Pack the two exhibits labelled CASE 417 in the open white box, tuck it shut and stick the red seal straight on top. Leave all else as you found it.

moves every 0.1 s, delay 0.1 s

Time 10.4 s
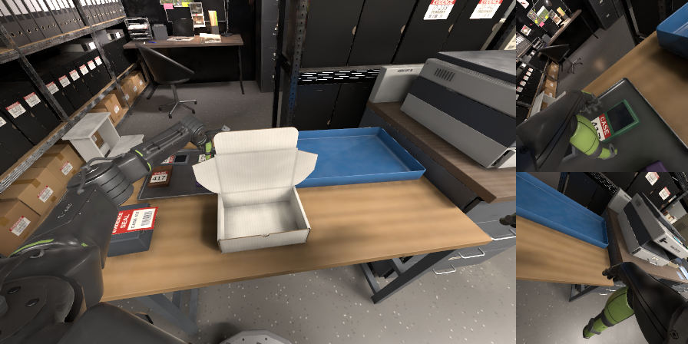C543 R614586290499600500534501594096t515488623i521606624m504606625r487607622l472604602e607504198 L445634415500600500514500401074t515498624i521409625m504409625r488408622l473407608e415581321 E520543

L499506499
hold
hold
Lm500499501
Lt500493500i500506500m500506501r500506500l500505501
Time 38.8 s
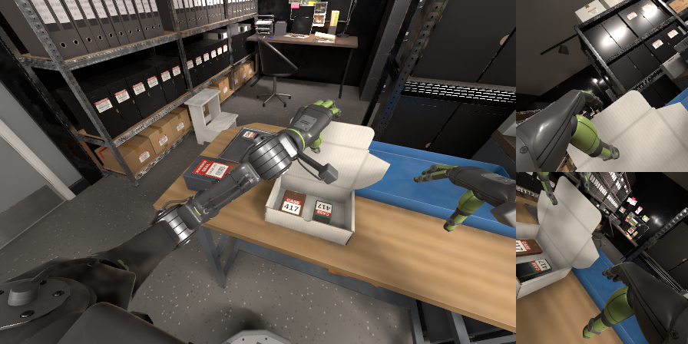C543 R597592321497597526492474596096t515488623i521606624m504606625r487607622l472604602e624585222 L541571362550562560460579452085t515503624i521403625m504403626r488403622l472403606e447608314 E520543

hold
hold
hold
R499499500500501501500 L497508500t500506500i500495501m500494500r500494500l500495497
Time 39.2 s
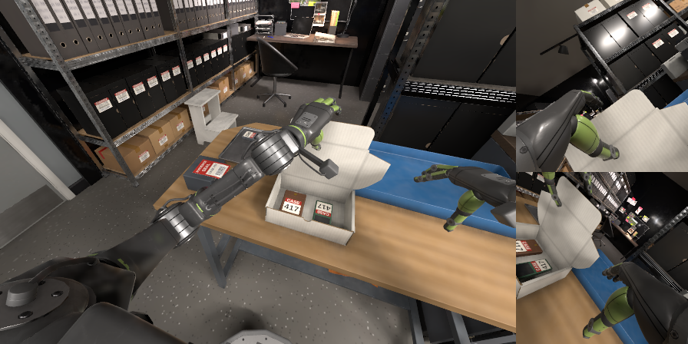C543 R597592321497597526492474596096t515488623i521606624m504606625r487607622l472604602e625585222 L542570364550562560460579453085t515503624i521403625m504403626r488403622l472403606e448607315 E520543

R498500501501502502500 L496516500501499499500t500509499i500491499m500490500r500492500l500493496
R497500502501503503500 L494516491503499498500r500493500
R497500502502504503500 L492511481506500497500r500496500e488517483
R497500503502505505500 L491509477509500495500l499496498
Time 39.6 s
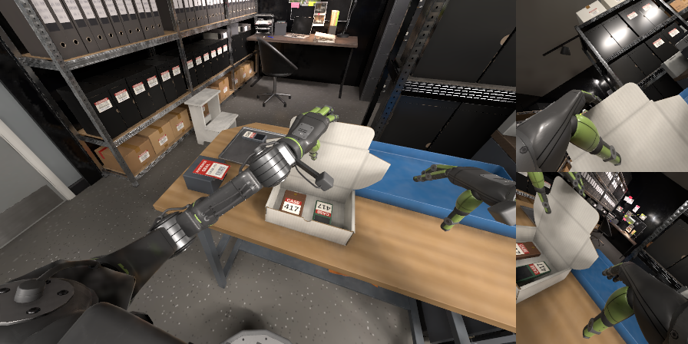C543 R597593322495596527496473596096t515488623i521606624m504606625r487607622l472604602e624586222 L540576362551559563462581455096t515511623i521395624m504394626r488395622l473399604e446612311 E520543

R497500504503505506500 L491510477510500494500
R497501505503506507500 L492514479510500493500
R497501505503507507500 L494518482509500492500
R496500505503506507500 L496522486508500493500i500505502
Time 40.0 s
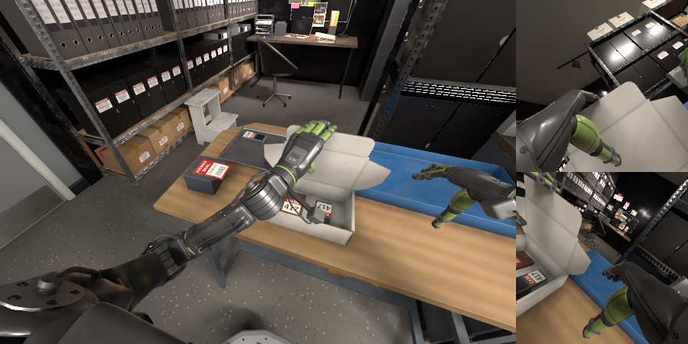C543 R596593324489594531505469595096t515488623i521606624m504606625r487607622l472604602e623589222 L537580354555546570469589466096t515512623i521390622m504393626r488394622l472396602e441622299 E520543

R496500505503506507500 L497527490506500494500i499508503
R496502506503507507500 L499532496503500496500i499512505
R497503507503507507500 L500536503499500498500i499515506
R498502509502507507500 L499535508497500499500i499517506l500505503
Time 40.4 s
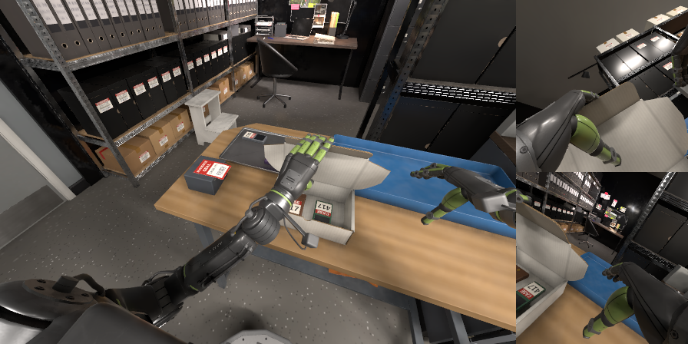C543 R595594327482591538520466592096t515488623i521606624m504606625r487607622l472604602e622592223 L536588348560531574478595478096t515512623i521386621m504393626r488392621l472392600e441632282 E520543

R497502508502506507500 L496524508497500498500i500515505l500503502
R496501506503506507500 L495520506i499511503m500501500l500501500
R496501505503507507500 L497519506l500499500
R496501505503507506500 L499518507i498507502
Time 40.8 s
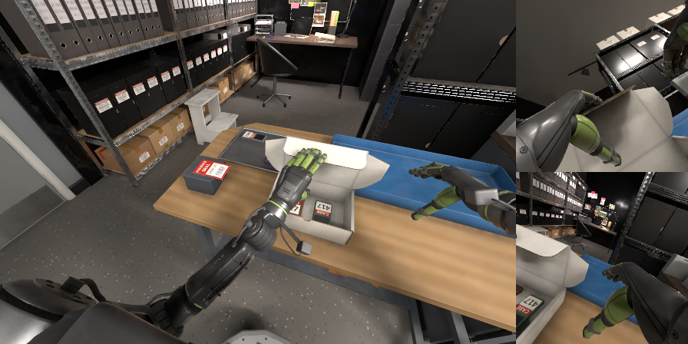C543 R593595330476587543532465588096t515488623i521606624m504606625r487607622l472604602e619596223 L535598349561531573480595476096t515512623i522397625m504393625r488393622l472397603e443635270 E520543

R496501505503506507500 L500517508
R496502505503506507500 L497511500i498504501
R497502506503507507500 L493503489m499503500e493501490
R496501506503507507500 L489497477499499500500i499502500e484501487
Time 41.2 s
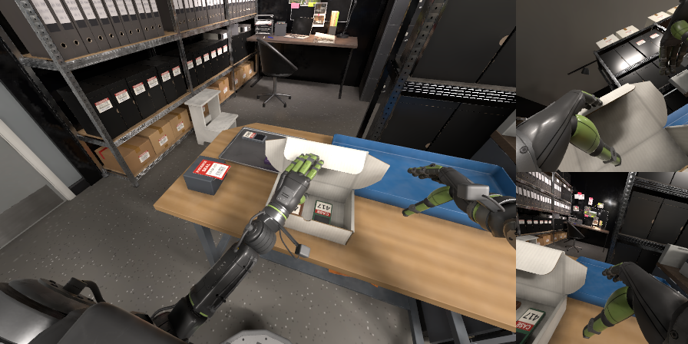C543 R592596332472582549545466583096t515488623i521606624m504606625r487607622l472604602e616601224 L535603349561531573480595476096t515512623i520399626m504392625r488392621l472396602e447636264 E520543

R496501505503507507500 L487494471498499499500
R496501504503506507500 L484494477495498497500i500501500
R497501504503506507500 L481496489492498494500i501495499
R496502506503507507500 L478496500489497491500i501494498m501500500
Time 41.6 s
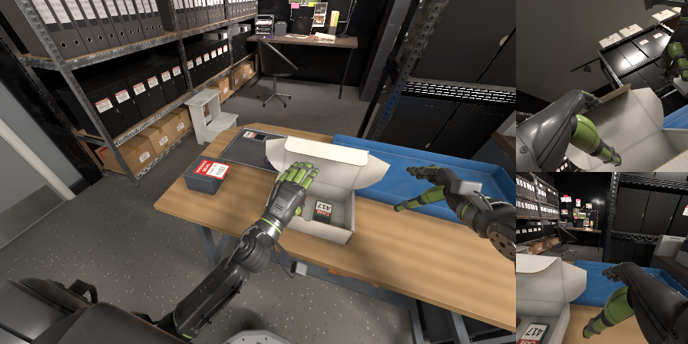C543 R591596334468576556556468576096t515488623i521606624m504606625r487607622l472604602e612606226 L529601339560533573483594471096t515512623i520401626m504395625r488393622l472396602e440637257 E520543

R496502506502507507500 L476497508486496489500i501495499
R496502506502507507500 L476498511485496489500m500499500
R496502505503507506500 L476498510485496489500
R496502505503506506500 L476498510486495488500e492498502
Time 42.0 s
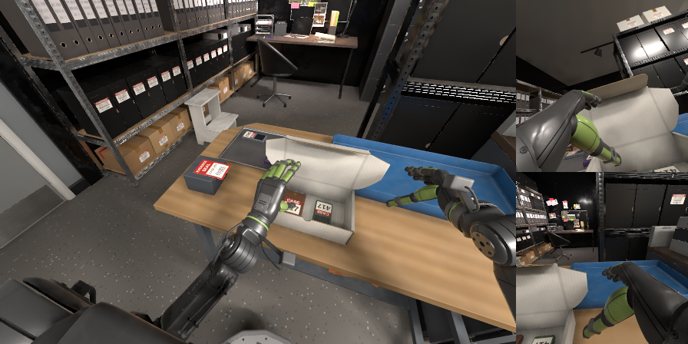C543 R589597337466571562567472569096t515488623i521606624m504606625r487607622l472604602e607612228 L520600342562538568500588452096t515512623i521394624m504394625r488393622l472396602e437636254 E520543

R496501505503506507500 L476498510486495489500e487497508
R496501505503507507500 L476498511486495489500e488497509
R496502505503507507500 L477498511485496489500e492498507
R496501505503506507500 L479498512485496489500e497499507
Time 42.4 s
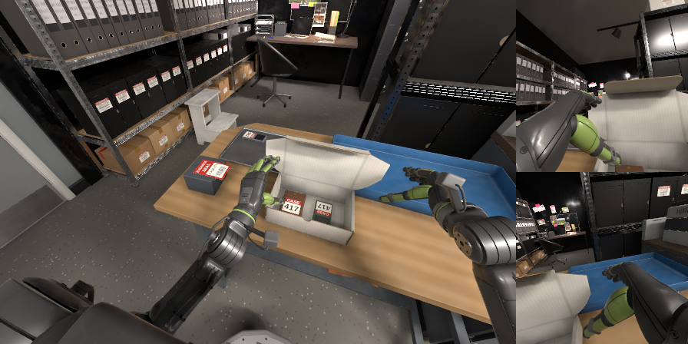C543 R588598340466564569576476560096t515488623i521606624m504606625r487607622l472604602e601617230 L510600346565541564518574435096t515512623i521394624m504394625r488393622l472396602e432635257 E520543

R496501505503506507500 L482498514485496489500e500500510
R496502505503507507500 L485498519486495488500e505500515
R496502505503507507500 L488497522486495489500e508500519
R496502505503507507500 L490498523485496489500
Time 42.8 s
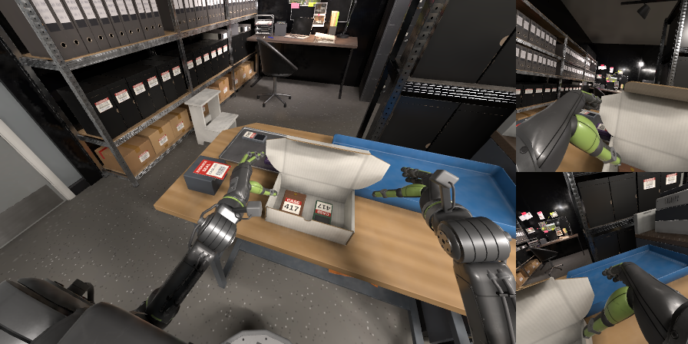C543 R586599342466557575584482551096t515488623i521606624m504606625r487607622l472604602e595622233 L503599354568543559534553422096t515512623i521394624m504394625r488393622l472396602e432635261 E520543

R496502505503506507500 L490498523485496489500
R496502505503506507500 L490498523486495489500
R496501505503506507500 L490498523486495489500
R497501505503507507500 L490498523485496489500
